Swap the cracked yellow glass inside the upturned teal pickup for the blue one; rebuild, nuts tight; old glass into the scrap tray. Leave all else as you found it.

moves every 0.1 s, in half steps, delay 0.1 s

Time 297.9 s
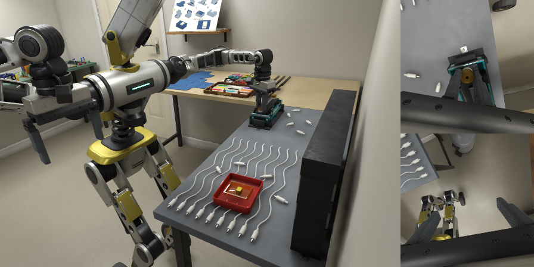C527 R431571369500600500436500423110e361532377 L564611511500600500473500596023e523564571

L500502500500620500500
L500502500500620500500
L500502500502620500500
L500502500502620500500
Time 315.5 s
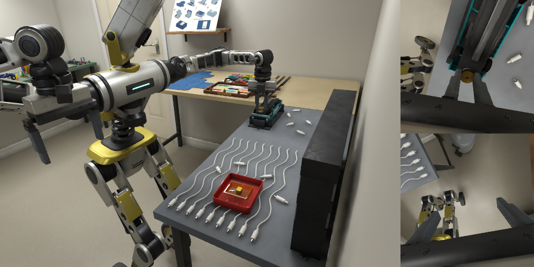C527 R431571369500600500437500423110e361532377 L564612511500600500582500443023e523565570

L500500500500618500500
L500500500500620500500
L500500500500620500500
L500500500500620500500
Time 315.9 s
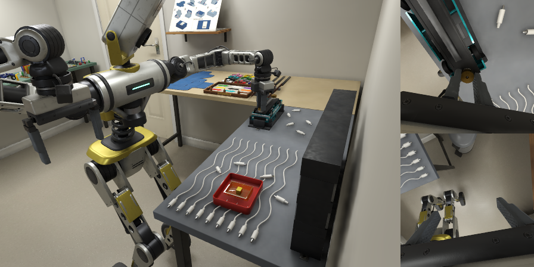C527 R431571369500600500437500423110e361532377 L564612511500600500508500400023e523564571

L500500500500620500500
L500500500500604500510
L500500500500522500500
L500500500500432500500
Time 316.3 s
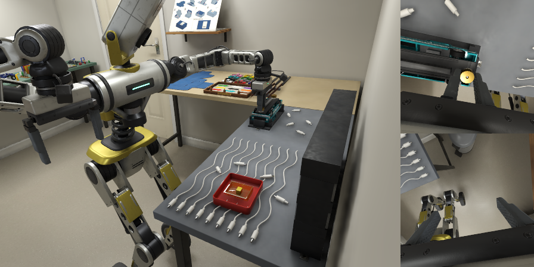C527 R431571369500600500436500423110e361532377 L564612511500600500437500422033e523564571

L500500500500388500500
L500500500500380500500
L500500500500380500500
L500500500500380500500
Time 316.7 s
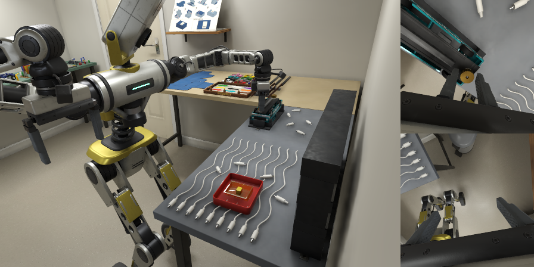C527 R431571369500600500436500423110e361532377 L564612511500600500512500401033e523564571

L500500500500380500500
L500500500500380500500
L500500500500380500500
L500500500500382500500
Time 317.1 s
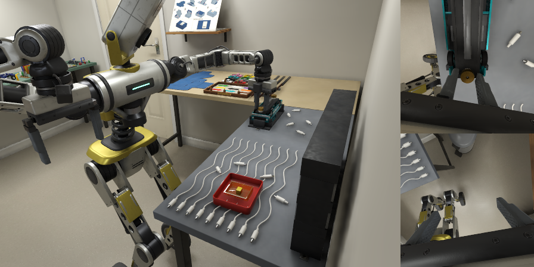C527 R431571369500600500436500423110e361532377 L564612511500600500585500447033e523565570

L500500500500382500500
L500500500500380500500
L500500500500380498500
L500500500500380498500
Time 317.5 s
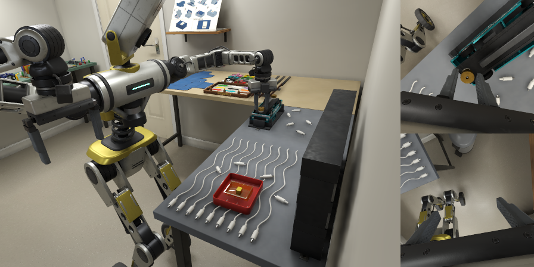C527 R431571369500600500436500423110e361532377 L564612511500600500595500532033e523565571

L500500500500380500500
L500500500500380500500
L500500500500380500500
L500500500500380500500
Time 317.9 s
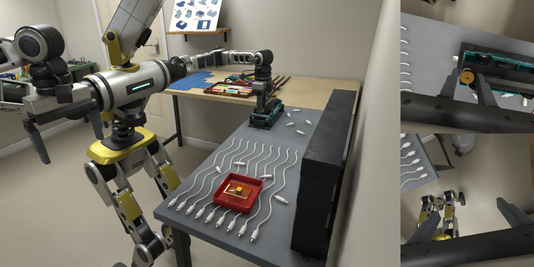C527 R431571369500600500437500423110e361532377 L564612511500600500534500594033e523565570

L500500500500380500500
L500500500500380500500
L500500500500382500500
L500500500500382500500
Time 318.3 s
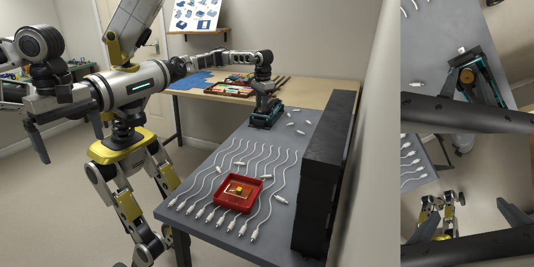C527 R431571369500600500436500423110e361532377 L564612511500600500448500586033e523565570

L500500500500380500500
L500500500500380500500
L500500500500380500500
L500500500500388500500
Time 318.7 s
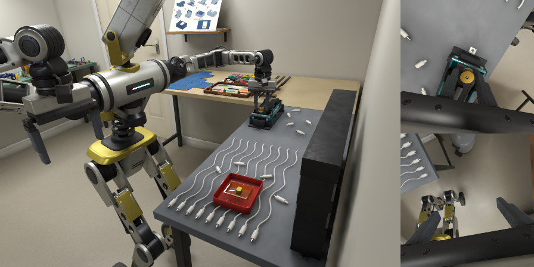C527 R431571369500600500436500423110e361532377 L564612511500600500401500514033e523565571

L500500500500430500500
L500500500500474500500
hold
hold
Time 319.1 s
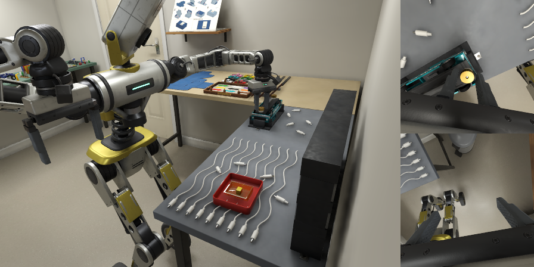C527 R431571369500600500436500423110e361532377 L564612511500600500404500471033e523565571

L500500500500546500466
L500500500500590500500
L500500500500606500500
L500500500500602500500
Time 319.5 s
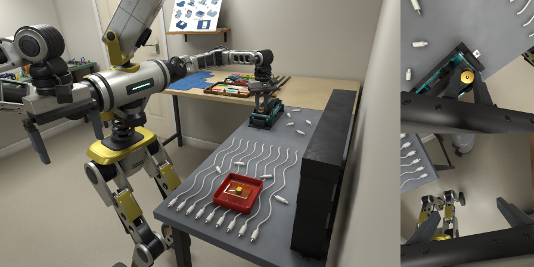C527 R431571369500600500436500423110e361532377 L564612511500600500401500513023e523565571

L500500500500578500500
L500500500500550500500
L500500500500538500500
L500500500500536500500
